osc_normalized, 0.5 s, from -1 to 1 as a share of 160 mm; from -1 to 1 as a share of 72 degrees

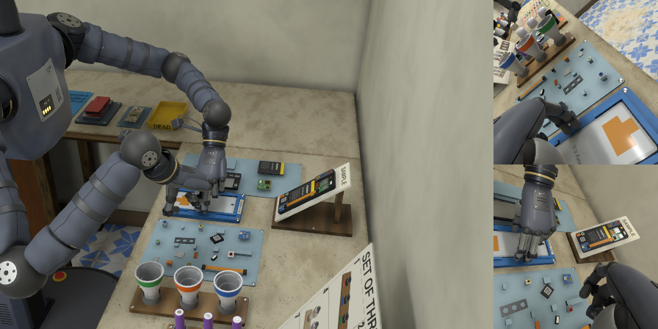R 499 -188 945, 0 0 -100, 71 71 0, 28, tips 16 17 107, 16 77 107, 6 44 74, -10 40 66, -21 39 59. L 495 5 827, 1 -1 -100, -1 100 -1, 67, tips 15 -6 125, 24 -88 125, 7 -88 126, -10 -40 66, -22 -39 60. Base. Camera 714 -1049 1644, -9 83 -55, 99 13 3

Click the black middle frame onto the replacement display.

[0.000, 0.000, 0.000, 0.000, 0.000, 0.000, 0.41, 0.000, 0.000, 0.000, 0.000, 0.000, 0.000, 0.000, 0.000, 0.000, 0.000, 0.000, 0.000, 0.000, 0.000, 0.000, -0.005, 0.122, 0.173, 0.003, 0.002, 0.000, -0.40, 0.000, 0.000, 0.000, 0.000, 0.000, 0.000, 0.000, 0.000, 0.000, 0.000, 0.000, 0.000, 0.000, 0.000, 0.000, 0.000, 0.000, 0.000]
